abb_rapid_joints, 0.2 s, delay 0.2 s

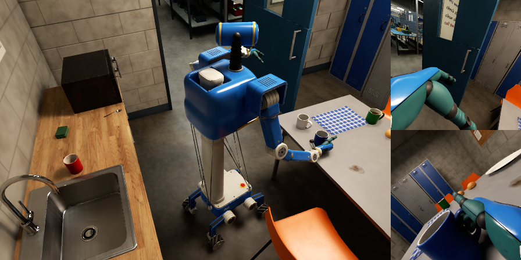R joints 0 17 1 60 -15 27 115, 583 -322 786, 74 66 -12, 67 -75 2, 0, tips 65 96 80, 22 45 59, 5 44 57. L joints 3 64 3 129 34 -61 107, 566 320 1134, 60 -54 -59, -67 -74 0, 96, tips 15 12 123, 21 -106 124, 4 -106 125. Torso joints 694. Base. Camera -766 -992 2034, 36 66 -65, 85 -53 -7
T_ROB_R: MoveAbsJ [0.4,16.7,1.1,60.2,-15.3,26.9,114.8], vmax, fine, tool0;
T_ROB_R: g_MoveTo 0.0;
T_ROB_R: Set_thumb [65.0,95.6,79.9];
T_ROB_R: Set_index [22.4,45.2,58.7];
T_ROB_R: Set_middle [5.0,43.7,56.7];
T_ROB_L: MoveAbsJ [2.6,63.9,3.0,129.3,34.2,-60.5,107.4], vmax, fine, tool0;
T_ROB_L: g_MoveTo 96.0;
T_ROB_L: Set_thumb [15.2,12.0,123.1];
T_ROB_L: Set_index [21.2,-105.7,124.2];
T_ROB_L: Set_middle [4.1,-106.3,125.3];
Set_torso [693.7];
Set_base [0.0,0.0,0.0];

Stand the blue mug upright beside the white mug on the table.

T_ROB_R: MoveAbsJ [-0.4,16.7,1.1,61.0,-15.2,26.8,114.8], vmax, fine, tool0;
T_ROB_R: Set_thumb [64.4,95.8,79.6];
T_ROB_R: Set_index [22.0,66.4,96.9];
T_ROB_R: Set_middle [5.0,65.3,101.0];
T_ROB_L: Set_thumb [15.1,11.9,123.1];
T_ROB_L: Set_index [21.2,-105.6,124.3];
T_ROB_L: Set_middle [4.0,-106.1,125.3];
